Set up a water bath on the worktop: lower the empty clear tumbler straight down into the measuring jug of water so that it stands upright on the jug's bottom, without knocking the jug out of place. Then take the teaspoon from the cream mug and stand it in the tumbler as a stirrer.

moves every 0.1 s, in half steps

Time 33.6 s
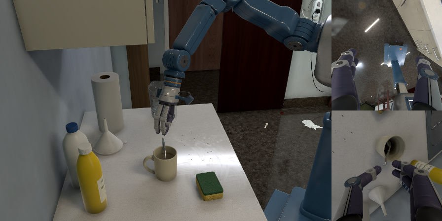C529 R495639465479591464463458417024t500479645i512520646m488520647e558542541 L652579377500600500418500558126t500575645i512426647m488426647e702506447

R504518504500510502500
R504522502500510502500
R504522502
R502520504
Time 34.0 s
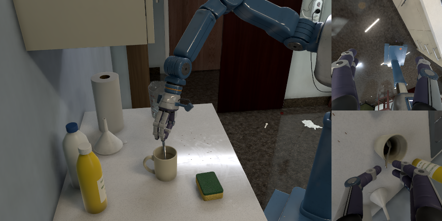C529 R494644463477591465459458419024t500479645i512520646m488520647e557543537 L652579377500600500418500558126t500575645i512426647m488426647e702506447

R502514506
R504510508
R504502510
hold
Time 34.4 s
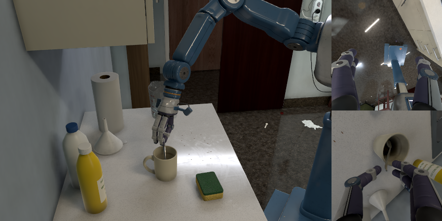C529 R493646462477590464459458419024t500479645i512520646m488520647e556544533 L652579377500600500418500558126t500575645i512426647m488426647e702506447

hold
hold
R508496514t500503500i500497500m500496500
Rt500505500i500496500m500494500
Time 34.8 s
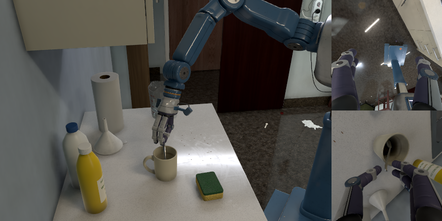C529 R493646462477590464459458419023t500480645i512519646m488519647e556544533 L652579377500600500418500558126t500575645i512426647m488426647e702506447

Rt500505500i500496500
Rt500505500i500495500m500494500
Rt500505500i500496500m500494500
Rt500505500i500495500m500494500
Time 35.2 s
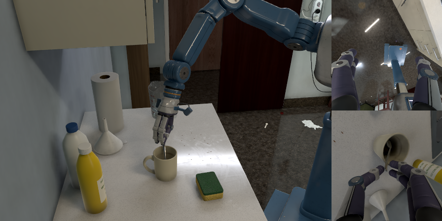C529 R493647462477590464459458419009t500487645i512514646m488511647e556544533 L652579377500600500418500558126t500575645i512426647m488426647e702506447

Rt500505500i500495500m500494499
Rt500505500i500495500m500494499
Rt500505500i500495500m500495500
Rt500504500i500495500
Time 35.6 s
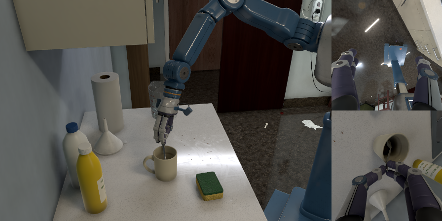C529 R493647462477590464459458419000t500492646i512508647m488505647e556544533 L652579377500600500418500558126t500575645i512426647m488426647e702506447

Rt500503500i500495500
Rt500503499i500498499m500498499
Rt500507496i500495497m500495497
Rt500511494i500493496m500493496
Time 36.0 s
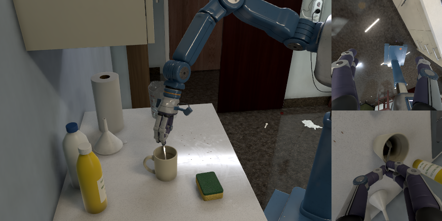C529 R493646462477590464459457419000t500494645i512507646m488503646e556544533 L652579377500600500418500558126t500575645i512426647m488426647e702506447

Rt500510495
Ri500492497m500493497
hold
hold
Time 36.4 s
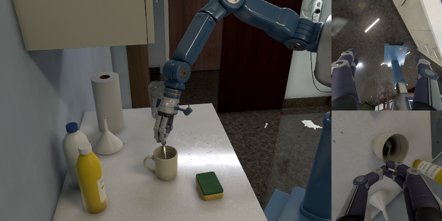C529 R493646462477590464459457419000t500495645i512507646m488502645e556544533 L652579377500600500418500558126t500575645i512426647m488426647e702506447

hold
hold
R506484512
R508472512502502500500
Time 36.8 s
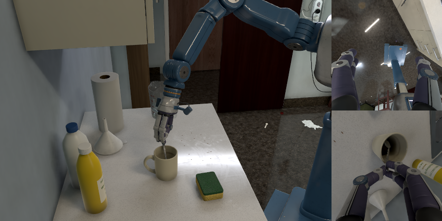C529 R493645462477590464459457419000t500495645i512506646m488502645e557544534 L652579377500600500418500558126t500575645i512426647m488426647e702506447

R508458512
R508448512
R508434512
R508422510
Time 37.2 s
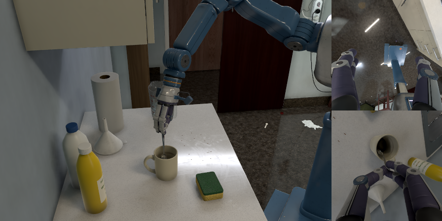C529 R493634462476590464459458419000t500495644i512506646m488502645e559540537 L652579377500600500418500558126t500575645i512426647m488426647e702506447

R506412510
R506410512502504500500
R508422524504510502500
R510440536506520504500
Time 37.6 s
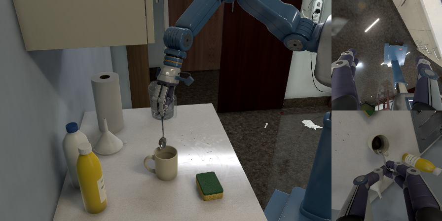C529 R494618463474591467456458420000t500495644i512506646m488502645e563533541 L652579377500600500418500558126t500575645i512426647m488426647e702506447

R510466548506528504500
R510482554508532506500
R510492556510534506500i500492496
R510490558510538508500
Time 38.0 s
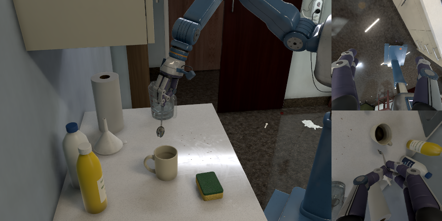C529 R494614471465591476443459428000t500495644i512506646m488502645e565531548 L652579377500600500418500558126t500575645i512426647m488426647e702506447

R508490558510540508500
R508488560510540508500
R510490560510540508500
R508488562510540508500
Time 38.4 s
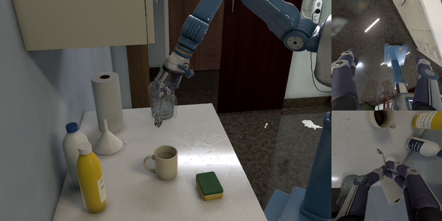C529 R495612482454589495427459446000t500495644i512506646m488502645e566530553 L652579377500600500418500558126t500575645i512426647m488426647e702506447

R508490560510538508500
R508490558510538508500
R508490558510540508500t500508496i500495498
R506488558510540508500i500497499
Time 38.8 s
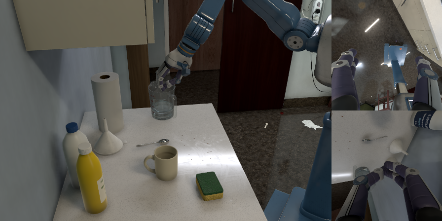C529 R495610492450585514417457465000t500496644i512503645m488502646e567529553 L652579377500600500418500558126t500575645i512426647m488426647e702506447

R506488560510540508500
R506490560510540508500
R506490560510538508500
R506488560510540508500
